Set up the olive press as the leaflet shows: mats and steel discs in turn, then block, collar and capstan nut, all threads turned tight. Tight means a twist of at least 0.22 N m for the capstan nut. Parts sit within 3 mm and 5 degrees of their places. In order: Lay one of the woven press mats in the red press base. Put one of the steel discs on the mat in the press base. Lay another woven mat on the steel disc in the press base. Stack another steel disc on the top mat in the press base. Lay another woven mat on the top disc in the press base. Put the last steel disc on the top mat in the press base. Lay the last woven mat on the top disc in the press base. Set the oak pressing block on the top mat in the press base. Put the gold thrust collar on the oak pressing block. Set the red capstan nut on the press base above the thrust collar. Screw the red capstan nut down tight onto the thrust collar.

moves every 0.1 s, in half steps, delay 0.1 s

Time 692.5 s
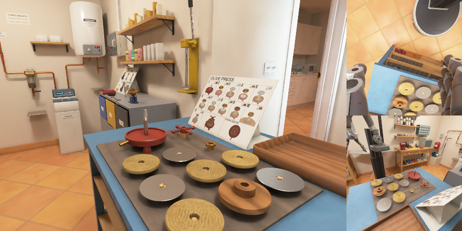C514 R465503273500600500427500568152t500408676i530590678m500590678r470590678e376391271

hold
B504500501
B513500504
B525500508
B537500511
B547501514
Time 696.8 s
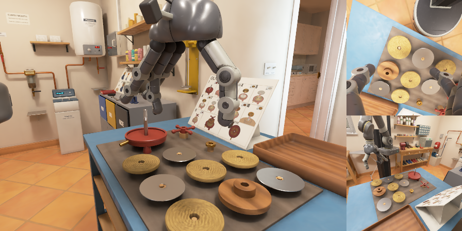C514 R507521338499600500419499559112t500427676i530622660m500563678r470622659e427396320

R505554496502506499500t500508500
R504554494502508499500m500499500
R504552494500508500500t500505501i500501499m500486500r500501499
R507552495500506500500t500500499i500503497m500499500r500503497
R507554497500506500500t500503499
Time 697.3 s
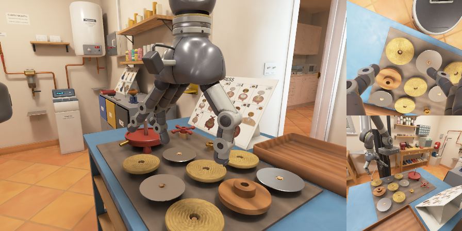C514 R509536336499600501424498565097t500436676i530622660m500557678r470622660e437403317

R504554494500506500500t500503499i500504496r500504496
R504554494i500505496r500505496e530528484
R505552496500502500500
R503546497i500503497r500503497
R502538499
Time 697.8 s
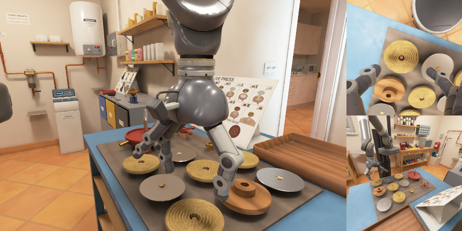C514 R510551335498600501426497568095t500439676i530624657m500558678r470624657e446411313

R500524500
R500514500
hold
hold
hold
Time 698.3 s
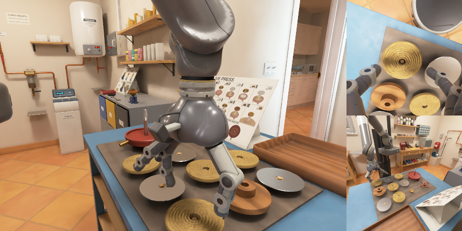C514 R510557335498600501427498568095t500439676i530625657m500558678r470625657e450414313

R500520500
R500540500
R500544500
R501538502501500497500t500504500m500496500
R498524501t500512500m500488498
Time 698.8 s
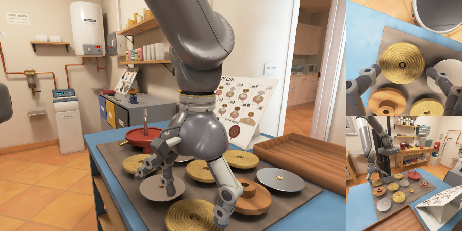C514 R511564335498600501427497568095t500439676i530625657m500558678r470625657e454418313

Rm500488499
R500502500t500510499m500494500
R500502500t500500501m500494500
Rt500502500i500498502m500488499r500498502
Rt500505500i500493506m500483498r500493506
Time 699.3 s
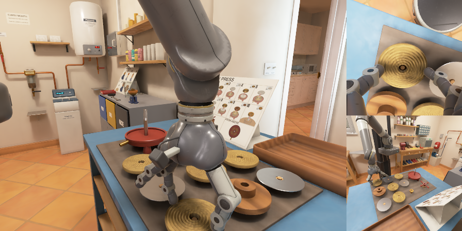C514 R511567335499600501427498568082t500446675i530625657m500552677r470625657e455419313

Rt500508500m500482498
Rt500509500i500492506r500492506
R502500499i500492506m500483498r500492506
R502490499i500492506r500492506
R499476503i500492505r500492505
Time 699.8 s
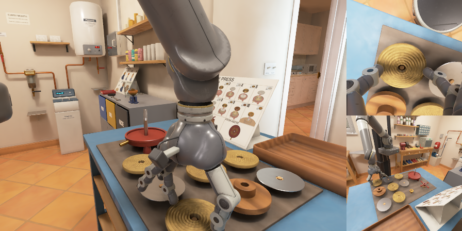C514 R510567335499600502427498568082t500444676i530616664m500550677r470616664e455419313

R489456525i500492505m500484498r500492505
R481442550i500492505r500492505
R473444573i500492505r500492505
R469454588i500492505r500492505
R464464592
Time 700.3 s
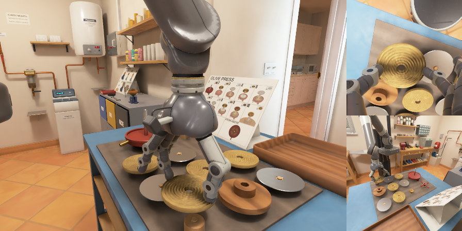C514 R506554347499600502427499568082t500444676i530602673m500549677r470602673e448409321

R463468595
R464472597
R465474599501500502500
R464476597
R464476597
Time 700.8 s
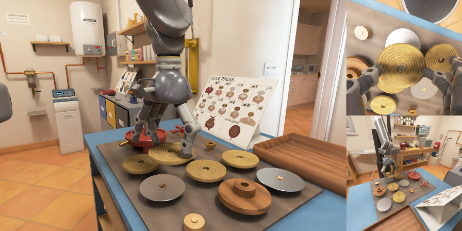C514 R498547372499600501427498568082t500444676i530598675m500549677r470598675e445404332

R462478598e495494539
R463478599
R464478597
R464478597
R464478597
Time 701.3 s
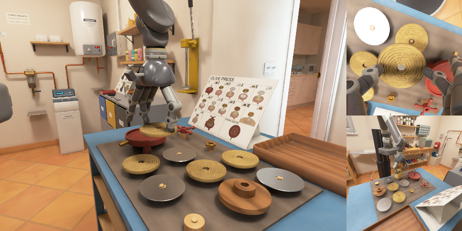C514 R487540402499600501427498568082t500444676i530598675m500549677r470598675e442402347

R464476597
R465476599
R462478598
R464478597
R466478592
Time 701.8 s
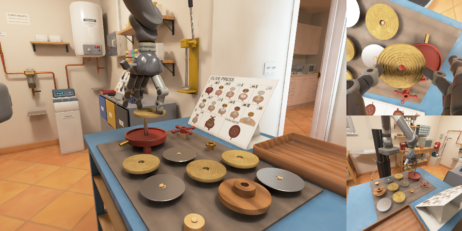C514 R478534426499600501427498568082t500444676i530598675m500549677r470598675e442403358

R473484573
R482490549
R491494524
hold
hold
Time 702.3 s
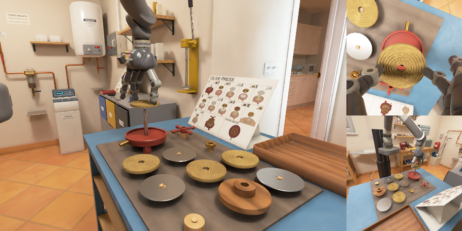C514 R472530444499600501427498568082t500444676i530598675m500549677r470598675e442405367

hold
hold
R500514500
R498526501
R498532501
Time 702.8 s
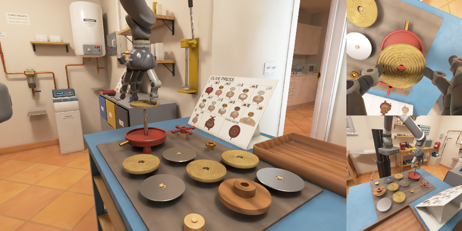C514 R472531444499600502427498568082t500444676i530598675m500549677r470598675e443405368

R501532502e518516507
R502552499e528526514
R502576499t500508499m500491498e530536524
R500590500t500501499i500527481m500510501r500526482e532542532
R498584501i500526482e529540531
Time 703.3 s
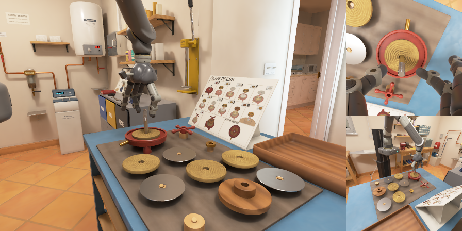C514 R472545444498600501427498568058t500453676i530598675m500534675r470598675e449412372

R499546498r500522484e516522517
Ri500508493
Rm500501500
hold
hold
